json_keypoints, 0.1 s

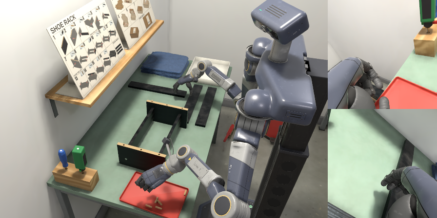R 467 -428 69, 0 0 -100, 100 -1 0, 80, tips 15 -1 124, 21 94 125, 4 95 125, -13 95 122, -28 96 107. L 451 307 99, 40 -8 -91, -61 -77 -20, 6, tips 18 -31 107, 18 -62 108, 7 -43 74, -10 -40 66, -21 -39 60. Base. Camera 153 1005 1093, 23 -75 -62, -96 -30 0
{"right": {"points": [467.4, -428.3, 188.5, 416.8, -427.4, 68.7, 517.1, -428.2, 68.3], "thumb": [15.3, -0.6, 124.1], "index": [20.7, 94.5, 125.4], "middle": [4.1, 94.7, 125.2], "ring": [-12.6, 95.3, 121.9], "little": [-27.5, 96.0, 106.6]}, "left": {"points": [403.0, 316.5, 208.8, 442.5, 296.4, 96.5, 458.7, 316.7, 101.7], "thumb": [17.6, -31.3, 106.5], "index": [17.9, -62.5, 107.6], "middle": [6.7, -43.1, 74.3], "ring": [-9.9, -40.4, 65.9], "little": [-21.4, -38.9, 59.6]}, "base": [0.0, 0.0, 0.000]}

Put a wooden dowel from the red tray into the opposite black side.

{"right": {"points": [467.3, -428.5, 188.5, 416.6, -427.6, 68.6, 517.1, -428.4, 68.3], "thumb": [15.3, -0.5, 124.1], "middle": [4.1, 93.9, 125.2], "ring": [-12.6, 95.1, 122.0], "little": [-27.4, 96.2, 106.9]}, "left": {"points": [399.9, 329.6, 180.2, 439.4, 308.1, 68.2, 454.8, 328.6, 72.8], "thumb": [17.4, -30.6, 106.5], "index": [17.7, -62.1, 108.2], "middle": [6.7, -43.5, 73.8], "ring": [-9.9, -40.5, 65.9], "little": [-21.2, -38.9, 59.7]}, "base": [0.1, 0.1, 0.000]}
